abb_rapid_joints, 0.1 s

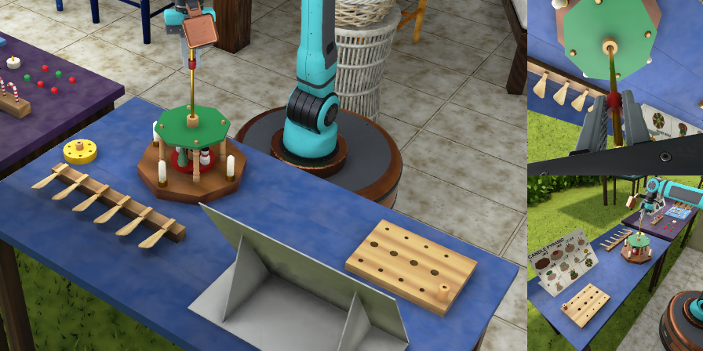R joints 4 1 85 11 85 -48, 698 0 319, 17 17 -97, -69 72 0, 17. Camera 1942 958 1230, -67 -40 -62, -54 84 5
MoveAbsJ [3.6,0.8,85.0,10.5,84.7,-47.6], vmax, fine, tool0;
g_MoveTo 16.7;

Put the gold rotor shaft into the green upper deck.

MoveAbsJ [3.6,0.7,86.1,10.6,83.7,-47.7], vmax, fine, tool0;
g_MoveTo 0.0;
